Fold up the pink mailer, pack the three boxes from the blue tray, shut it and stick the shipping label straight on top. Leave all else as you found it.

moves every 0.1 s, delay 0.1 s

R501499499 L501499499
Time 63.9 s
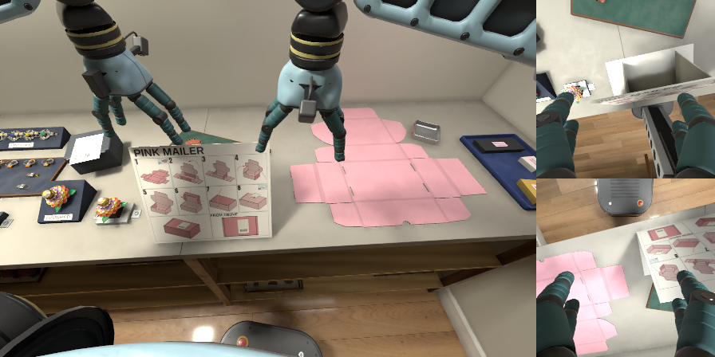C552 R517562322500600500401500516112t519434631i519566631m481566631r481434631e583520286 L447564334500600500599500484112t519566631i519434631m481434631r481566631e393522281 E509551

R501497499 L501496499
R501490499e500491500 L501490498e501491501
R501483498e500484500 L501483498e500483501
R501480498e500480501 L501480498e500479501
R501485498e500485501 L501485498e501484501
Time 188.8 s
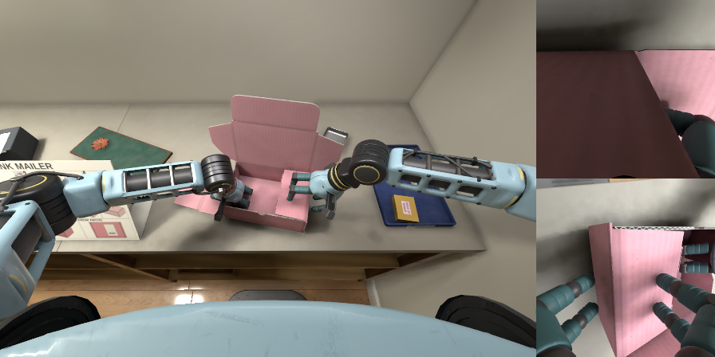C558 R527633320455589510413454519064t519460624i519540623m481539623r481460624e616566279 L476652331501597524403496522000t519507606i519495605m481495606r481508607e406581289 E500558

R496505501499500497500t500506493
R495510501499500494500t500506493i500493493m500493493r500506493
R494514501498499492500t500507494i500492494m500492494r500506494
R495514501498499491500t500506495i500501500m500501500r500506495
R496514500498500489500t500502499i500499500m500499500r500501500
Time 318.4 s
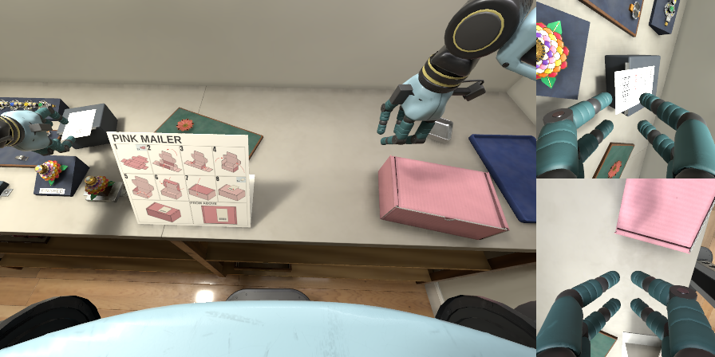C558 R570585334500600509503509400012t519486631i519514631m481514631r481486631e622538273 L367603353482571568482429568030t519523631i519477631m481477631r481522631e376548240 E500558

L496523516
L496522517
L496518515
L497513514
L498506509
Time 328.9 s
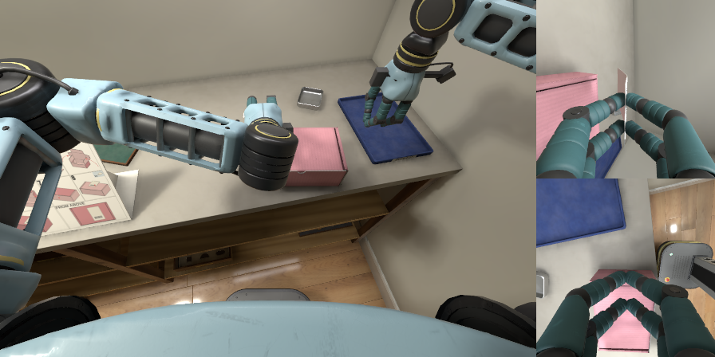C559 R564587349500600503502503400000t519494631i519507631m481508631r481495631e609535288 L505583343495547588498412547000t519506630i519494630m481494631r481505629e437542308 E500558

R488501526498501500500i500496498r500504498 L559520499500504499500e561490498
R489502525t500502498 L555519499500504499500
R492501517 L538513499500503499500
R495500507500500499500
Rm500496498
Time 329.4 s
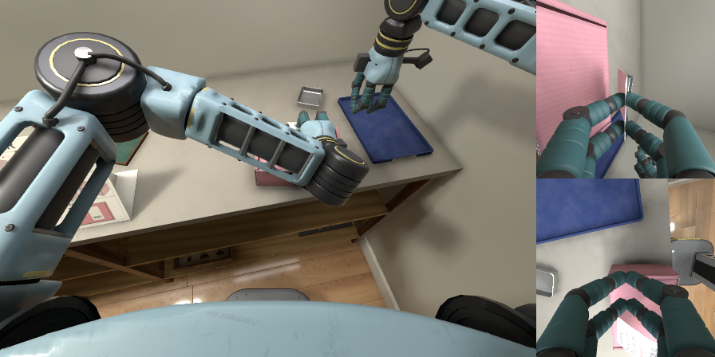C559 R560588360499600500501500400000t519494630i519507631m481508631r481495631e600535295 L528591343498547588500412547000t519506630i519494630m481494631r481505629e457541306 E500558

hold
hold
hold
hold
R499499500 L499500499t500493497i499513493m499514493r499487493
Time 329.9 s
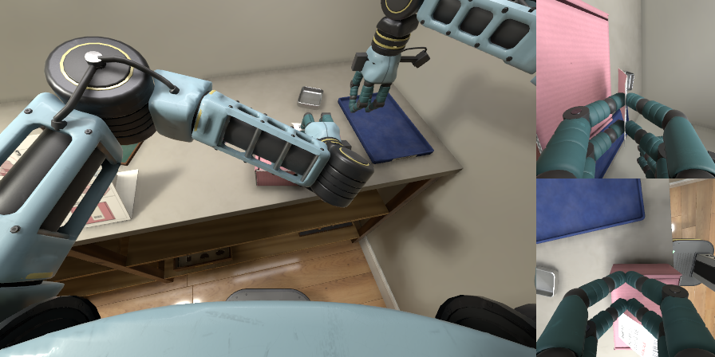C559 R560588360500600500501500400000t519494630i519506631m481508631r481495631e600535295 L528591343499547588500412547000t519506630i519494630m481494631r481505629e457541306 E500558

L498500499
Rm500497498
hold
Ri500497498r500503498
hold
Rt500502499r500503498
R491501499 L499502498
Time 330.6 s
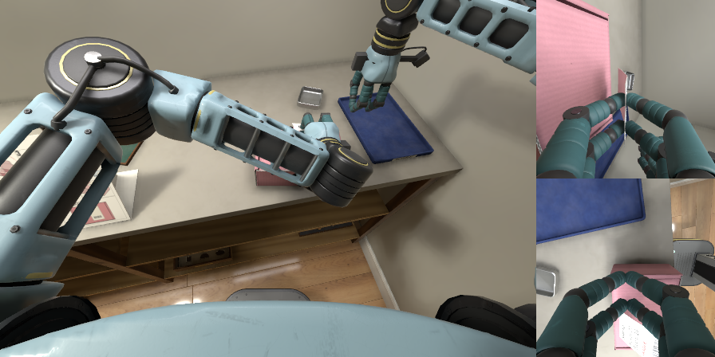C559 R559588360500600500501500400000t519494630i519507630m481508630r481495630e600535295 L528591343500547588500412547000t519506630i519495630m481494631r481505629e457541307 E500558

R478505498 L499508498
R466509498500501500500 L499512497
R460512498 L498514497
R458515498e477503513 L498514497i499513493m499514492r499488493
R457519498 L499514497
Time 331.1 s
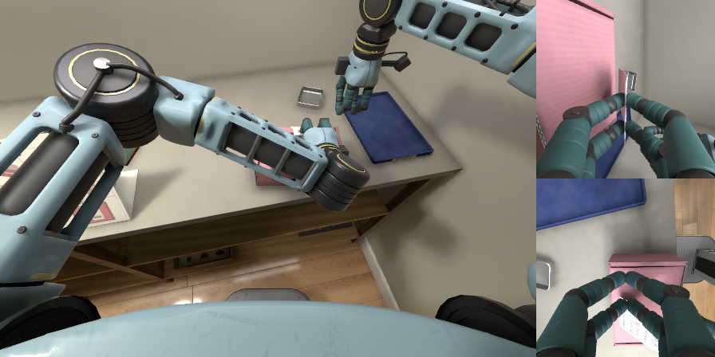C559 R548591360500600500500500400000t519494630i519507630m481508630r481495630e593536300 L528595342499547588500412547000t519506630i519495630m481494631r481505629e458544307 E500558

R459520498501500501500 L499513496
R461520498 L499512494499501500500
R467519499 L499512493498501500500
R475519499 L500512492498500500500
R484519499 L500512492497500500500
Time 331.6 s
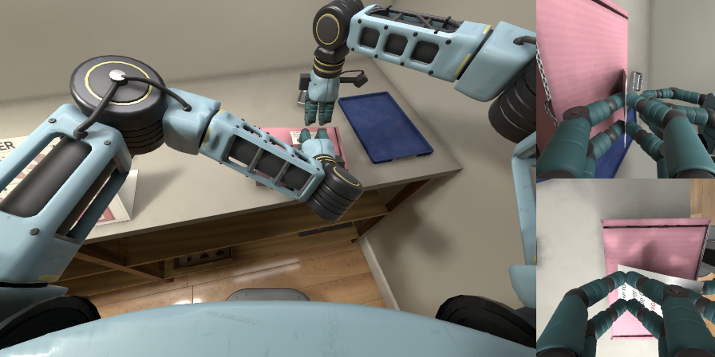C559 R531601360500600500500500400000t519494630i519507630m481508630r481495630e583540305 L528602340500548588500412548000t519506630i519495630m481494630r481506629e459547307 E500558

R493518499 L500511493497500500500
R497518499 L499509495497500500500
R499520499e498507501 Lt501494497i499514492m499514493r499488494
R499517498 L499501498
hold
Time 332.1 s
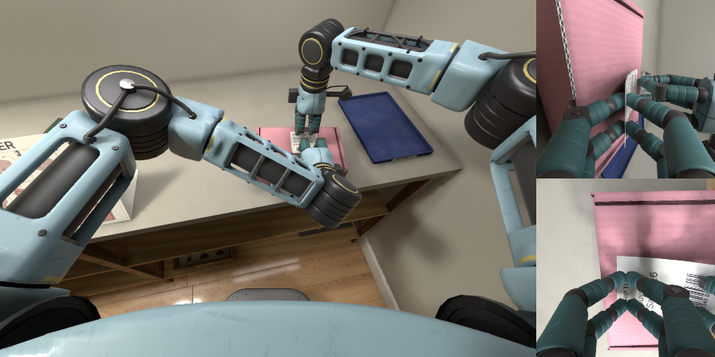C559 R528610360500600500500500400000t519494630i519507630m481508630r481495630e581544306 L528606338500551586500414551000t519506630i519495630m481494630r481506629e459549306 E500558

hold
R500503499t500510495i500483491m500483491r500516491
Rt500519489i500471481m500471481r500528481
Rt500524485i500466474m500465475r500533474
Rt500523486i500466475 L499499500t500497499i500507497m499507497r500494497
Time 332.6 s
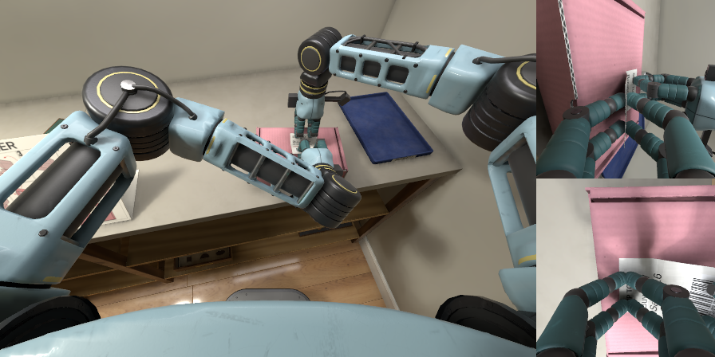C559 R528611360500600501500501400000t519495629i519505629m481507629r481497629e581544306 L528606338500551586500414551000t519507630i519495630m481494630r481506629e459549307 E500558

Rt500523486 L499498500t500499500i500499500m500499500r500499500
Rr500533475 Lt500502500i500498500m500498500r500502500
Ri500466475 Lt500504500i500496500m500496500r500504500
Rt500524486 L499499500t500509500i500491500m500491500r500509501
Ri500465475m500465476 Li500491500m500489500
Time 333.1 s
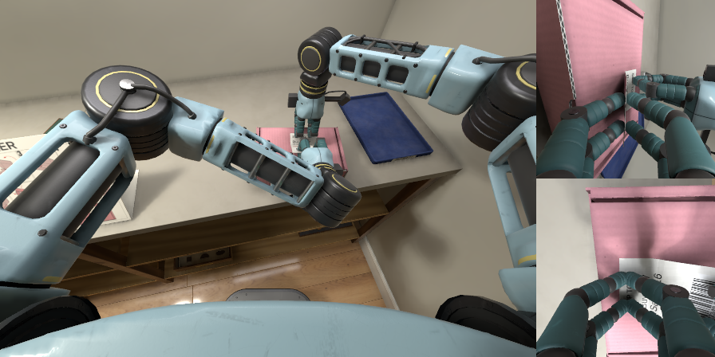C558 R528611360500600501500501400000t519496629i519505629m481507629r481497629e581544306 L528606339500551586500414551006t519511630i519490630m481490630r481510629e459549307 E500558

Lm500489500r500506501
Lt499503501m500492501r500504501
Rr500534474 L500499497i500499501m500495501
Ri500465474m500466475 L500499493499500500500
L500499489498500500500
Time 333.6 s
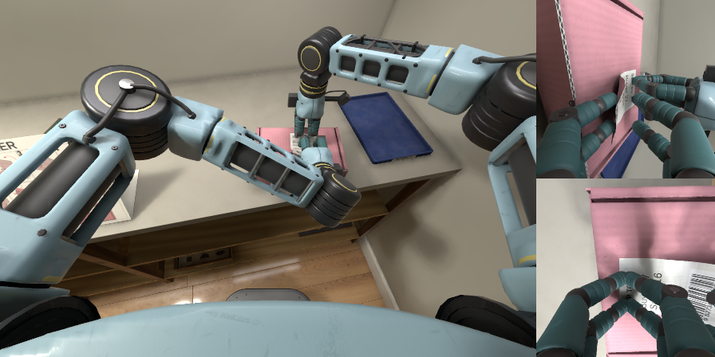C559 R528611360500600501500501400000t519496630i519505630m481506630r481497630e581544306 L528606338499552586500414552019t518517631i519483631m481478632r481517631e459549307 E500558

L500499486m500501499
L501498482497501500500m500502499
L501498479496501500500m500503499
Re498503501 L501498473496501499500m500503499e505495499
L500498464497500499500e510488497
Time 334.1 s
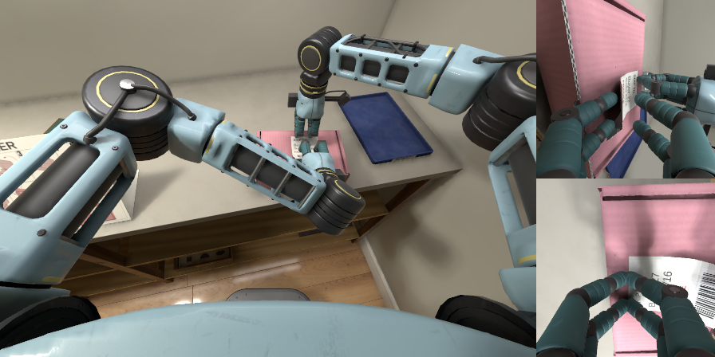C558 R528611360500600500500500400000t519496630i519505630m481506630r481497630e581544306 L528605332500555584500416555018t518518631i519483631m481480631r481517631e460549307 E500558

L499499467497500500500m500502500e513491496
L499500479
hold
Rt500519489i500471481m500472482r500527481
Rt500513493i500480488m500481489r500519488
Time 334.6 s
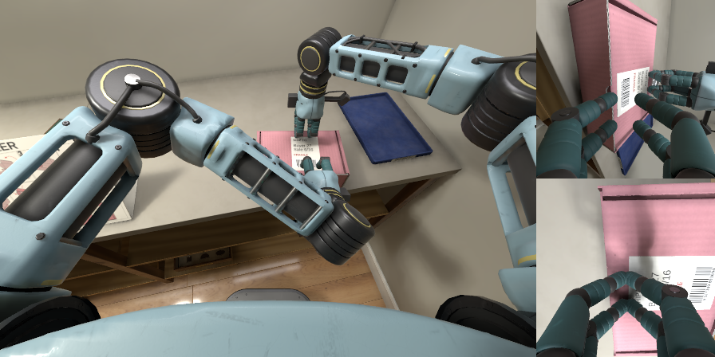C558 R528611360500600500500500400000t519496630i519505630m481506630r481497630e581544306 L528605322500557582500418557018t518518631i519483631m481482631r481517631e463547306 E500558

Rt500506497i500489495m500491495r500509495
Rt500501500i500497499m500499499r500502499 L501509497500499500500t500497499i500504499m500504499r500497499
Rt500501500i500498499r500502499 L502526492500498500500t500494498i500509497m500509497r500492497
Rt500510495i500484491m500485492r500515491 L503540489t500498499i500503499m500503499r500498499
Rt500519488i500471480m500471481r500528480 L504544490500498500500t500501501i500498501m500499501r500501501
Rt500524485i500465474m500466475r500533474 L503538496
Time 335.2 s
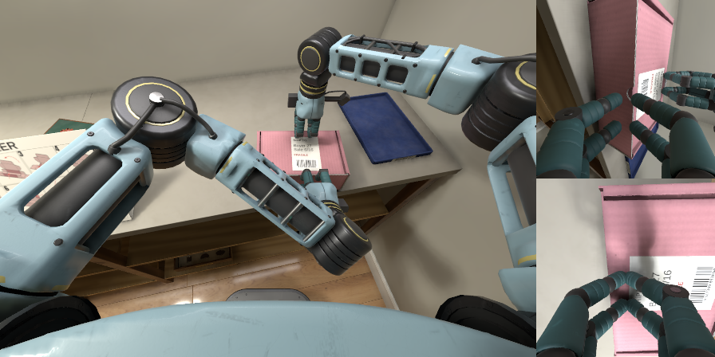C558 R528611360500600501500501400000t519495630i519505630m481507630r481497629e581544306 L529617319498557582499418557011t518514630i519488630m481487630r481513630e468554304 E500558

L501528505500499499500i500497501
R500503496m500467476r500533475 L499517510
R500503489m500466476 L499508509
R501503482 L499503507
R501503478500499500500t500524485i500466475 L499500504
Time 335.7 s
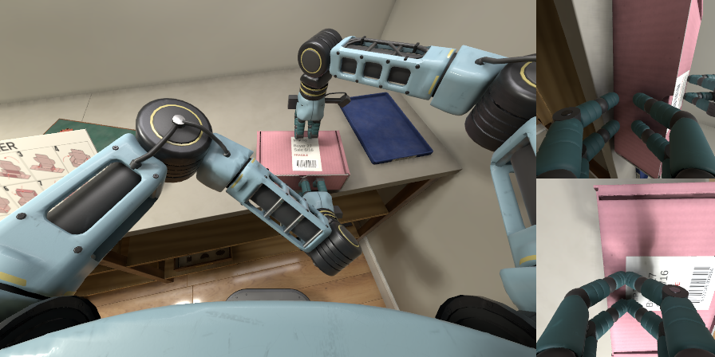C559 R528611358500600501500501400000t519496629i519505630m481505629r481495630e584544305 L530625321498557582498418557014t518514631i519485631m481485631r481514630e470558303 E500558

R501504476r500536473 L499499506r500502501
R501505474i500465474m500472478r500540470 L499499507r500504502
R501507472497498499500m500480485r500545468 L499500508t501504502r500505502
R501508471m500487490r500550466 L499501509t501507503r500508503
R501508474m500491493r500553464 L498501511t501511504r500511504
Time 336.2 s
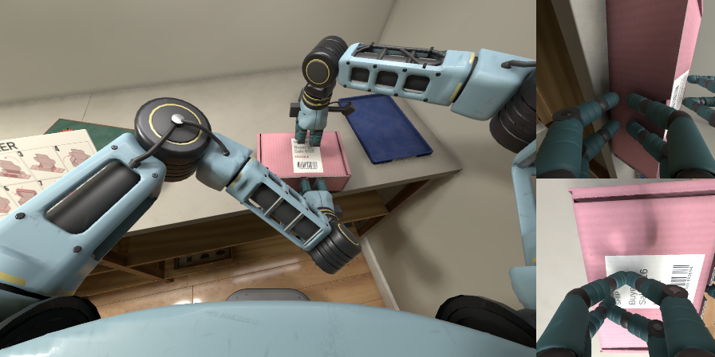C558 R528611349498600503500503400000t519496629i519505630m481487619r481482635e590543303 L530625322498557582498418557008t519508629i519485631m481485631r481509629e469558304 E500558

Rr500550466 Lt500512504r500512504
Rt499522486i500467475m500489492r500547468 Lt500512504r500512504
Rt499516491i500474483m500495497r500539477 Lt500513503r500512503
Rt500510495i500483490m500503502r500530485 Lt500513503r500512503
Rt500503499i500493497m500511507r500520493 Lt500514503r500513503
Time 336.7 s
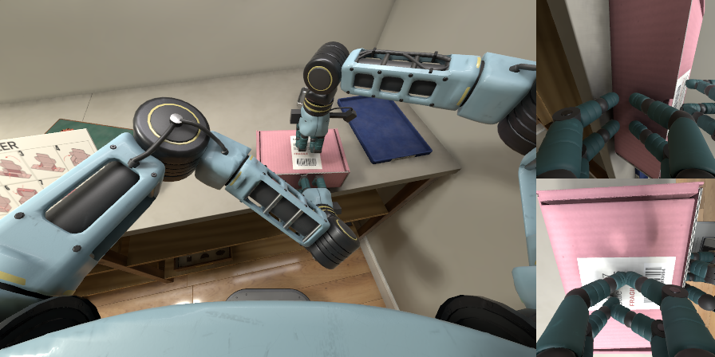C558 R528611347498600502501502400000t519495630i519505630m481491621r481485634e591543303 L530626324498558582498418558011t519512630i519485631m481485631r481512630e469558304 E500558

R499500500500500500500t500500499i500498499m500514508r500514496 L499500500500500500500t500514504r500513504
Rt500500499m500510505 Lt500514504r500513504
Rt500501499 Lt500514504r500513504
Rr500508497 Lt500505501r500498499
Rm500499500 Lt500501500r500493498
